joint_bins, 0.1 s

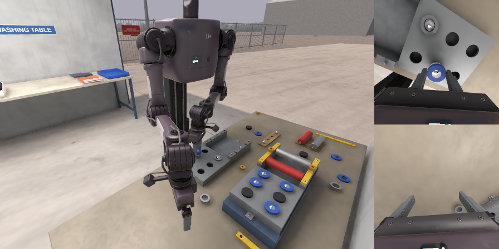R joints 13 6 18 86 12 -100 81, 489 -395 121, 0 0 -100, -93 38 0, 110. L joints -1 -1 -59 95 -13 -95 100, 249 -116 79, 0 0 -100, 47 -89 0, 46. Torso joints 915. Base. Camera 778 -598 619, -69 54 -48, 62 78 0

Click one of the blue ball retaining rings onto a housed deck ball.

128 128 128 128 128 128 128 255 128 128 128 128 128 128 128 82 128 128 128 128
